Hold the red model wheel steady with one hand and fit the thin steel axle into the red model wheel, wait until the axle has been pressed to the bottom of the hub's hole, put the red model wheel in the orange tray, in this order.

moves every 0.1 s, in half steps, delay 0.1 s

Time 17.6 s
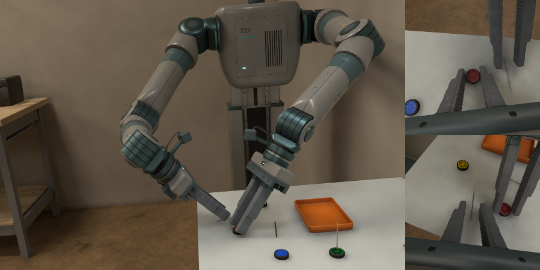C515 R506609466566573519527500404026e448562538 L512611450445582483471500596029e604515513

R502506502
R500504502
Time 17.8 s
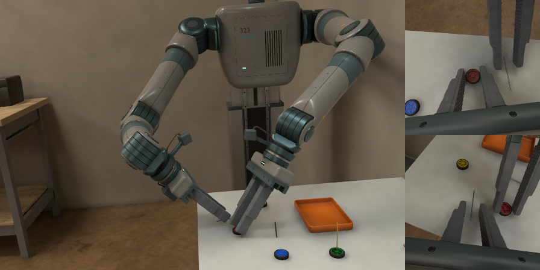C515 R506610466566573519527500404026e448562538 L512611450445582483471500596029e604515513

R500504502
hold
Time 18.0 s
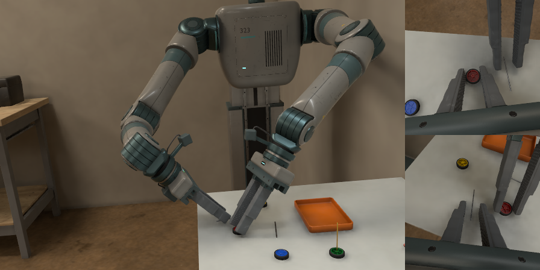C515 R506611466566573519527500404026e448562538 L512611450445582483471500596029e604515513

R502502504
R502502504
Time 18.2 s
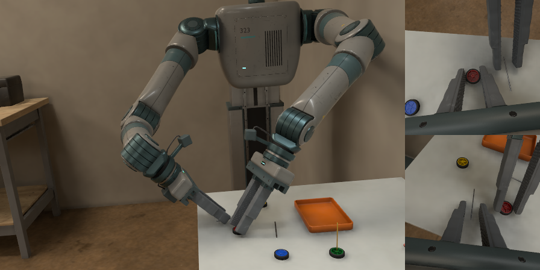C515 R506611466566573519527500404026e448563538 L512611450445582483471500596029e604515513

hold
R502504502
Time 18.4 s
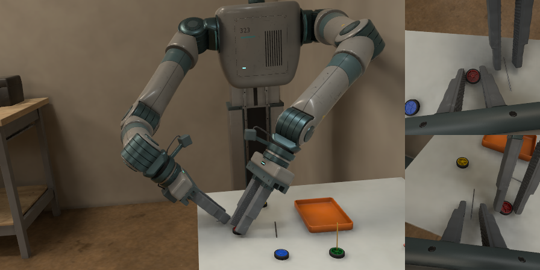C515 R506611466566573519527500404026e448563538 L512611450445582483471500596029e604515513

R502498502
hold
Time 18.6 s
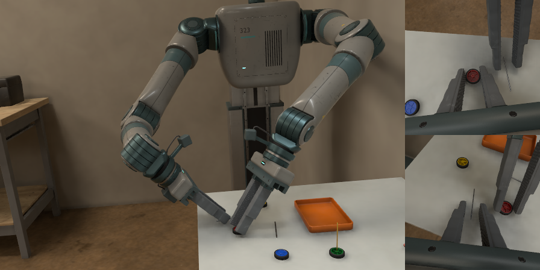C515 R506611466566573519527500404026e448563538 L512611450445582483471500596029e604515513

hold
hold
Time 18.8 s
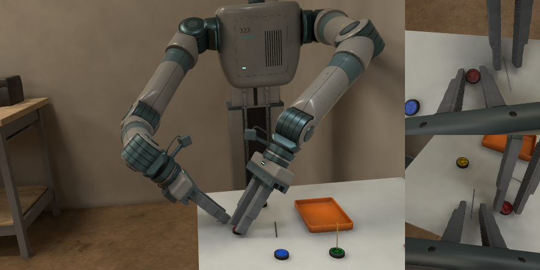C515 R506611466566573519527500404026e448563538 L512611450445582483471500596029e604515513

hold
hold
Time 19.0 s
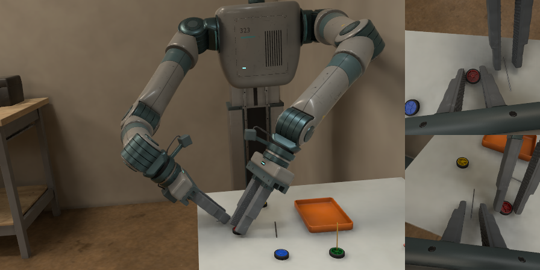C515 R506611466566573519527500404026e448563538 L512611450445582483471500596029e604515513

hold
R502500504
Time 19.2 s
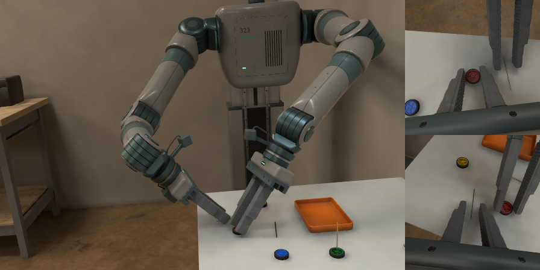C515 R506611466566573519527500404026e448563538 L512611450445582483471500596029e604515513

hold
R502502504
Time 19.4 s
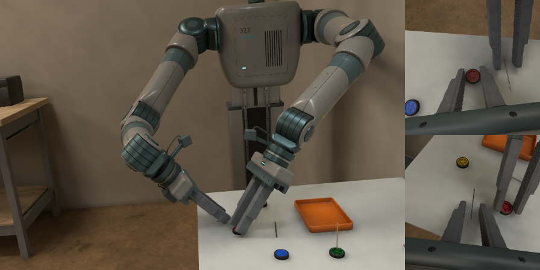C515 R506611466566573519527500404026e448563538 L512611450445582483471500596029e604515513

hold
hold
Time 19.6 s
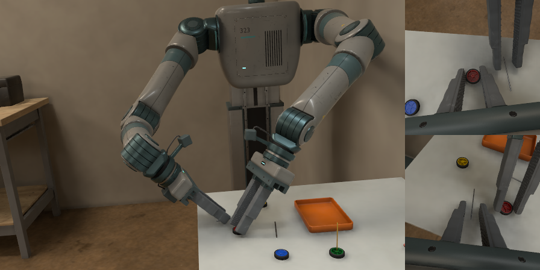C515 R506611466566573519527500404026e448563538 L512611450445582483471500596029e604515513

R502502502500500500474
hold
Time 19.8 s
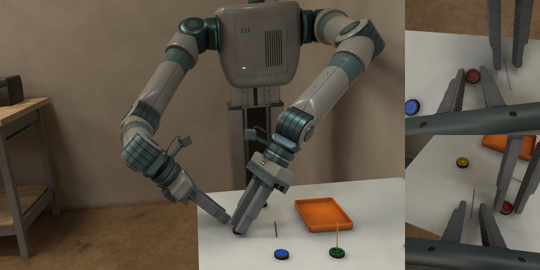C515 R506611466566573519527500404024e448563538 L512611450445582483471500596029e604515513

hold
hold
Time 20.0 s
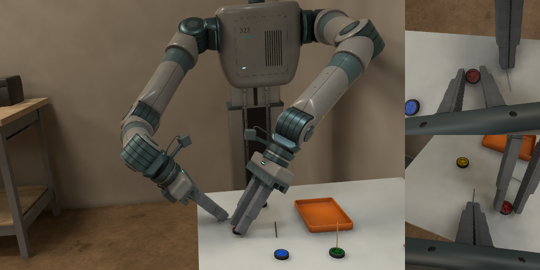C515 R506611466566573519527500404001e448562538 L512611450445582483471500596029e604515513

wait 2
R490484501506508501500
R478468498517520504500
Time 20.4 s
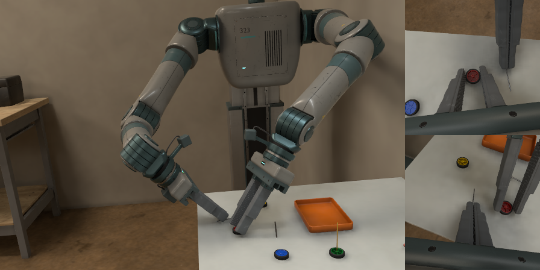C515 R506611466566573519527500404001e448562538 L512611450445582483471500596029e604515513

R470456499533538509500
R472454503550554513500
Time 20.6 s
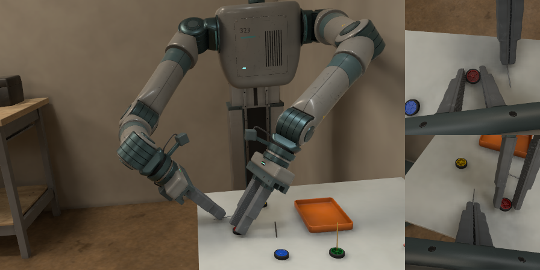C515 R503608465566573518521506402001e447562538 L512611450445582483471500596029e604515513

R477460506560564516500
R480462504564568518500
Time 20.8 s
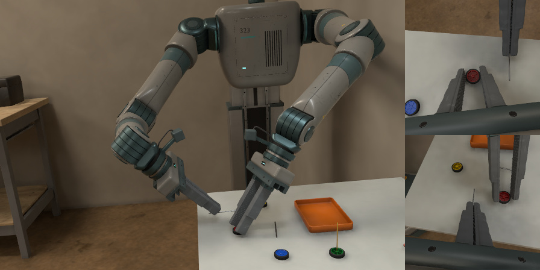C515 R501605466566573519504522402001e445560538 L512611450445582483471500596029e604515513

R486462501566568517500
R492464499566568515500
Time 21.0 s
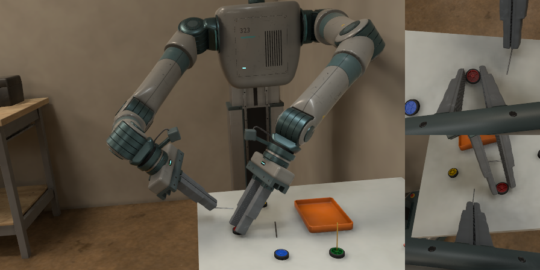C515 R499602466566572519483539409001e444559538 L512611450445582483471500596029e604515513

R496466496566568517500
R499468494566570517500
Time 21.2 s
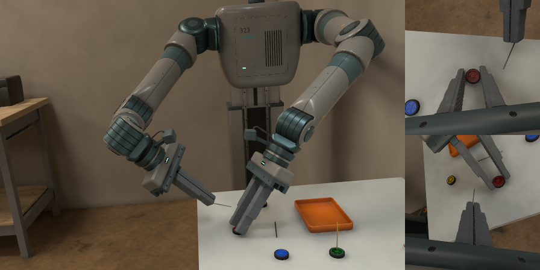C515 R498599465567572520464554424001e443557537 L512611450445582483471500596029e604515513

R503468492566570517500e516486482
R509470489566570517500
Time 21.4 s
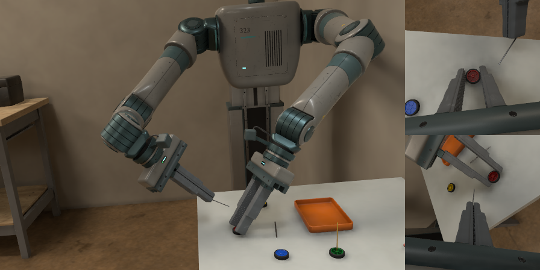C515 R498597464567571520448565445001e443556536 L512611450445582483471500596029e604515513

R513474485566568517500
R516476482566568519500
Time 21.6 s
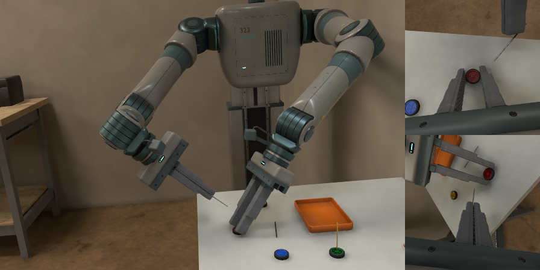C515 R499594463568571520436570470001e444555535 L512611450445582483471500596029e604514513

R518480478566568519500
R520482478566568519500
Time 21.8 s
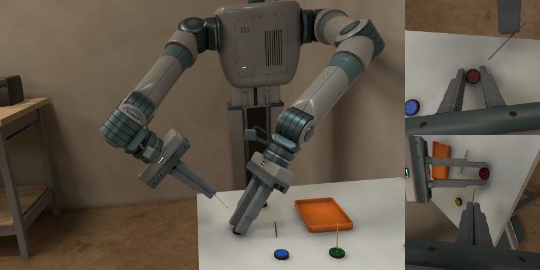C515 R500593461568570521429570497001e446554533 L512611450445582483471500596029e604514513

R522486476566568519500
R523488473566568519500
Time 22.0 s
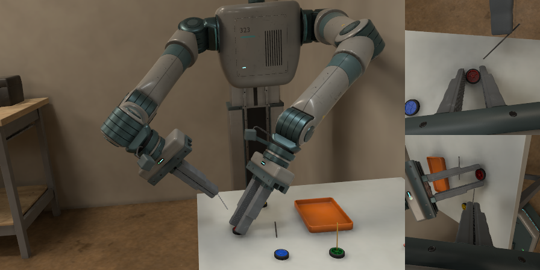C515 R501591459568570521427564525001e448552531 L512611450445582483471500596029e604514513

R525494471566568519500
R527496471566568517500
